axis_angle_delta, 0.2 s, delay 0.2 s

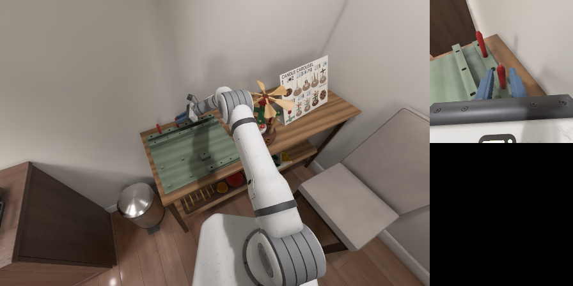R 668 449 87, -14 86 -50, 99 16 0, 26. Camera -2 160 776, 61 7 -79, 12 -99 0

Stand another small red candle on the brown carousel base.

position: -0.2 1.0 -0.6; rotation: 0.30 -0.39 -0.87 0.1; gripper: 2.0
